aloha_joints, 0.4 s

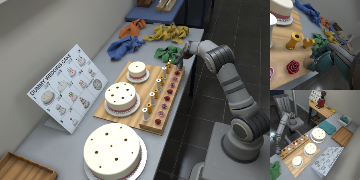R joints 36 43 -20 81 35 24 -27, 450 -433 74, 0 0 -100, 68 -73 0, 19, tips 12 18 105, 21 48 106, 5 51 105. Torso joints 464. Base. Camera 183 552 902, 37 -60 -71, -90 -42 -11
[0.621, 0.748, -0.355, 1.418, 0.604, 0.414, -0.473, 0.24, 0.012, 0.018, 0.105, 0.021, 0.048, 0.106, 0.005, 0.051, 0.105, 0.464, 0.000, 0.000, 0.000]

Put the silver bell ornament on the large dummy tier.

[0.618, 0.744, -0.360, 1.417, 0.604, 0.420, -0.472, 0.05, 0.014, 0.031, 0.102, 0.019, 0.042, 0.103, 0.005, 0.046, 0.103, 0.469, 0.000, 0.000, 0.000]
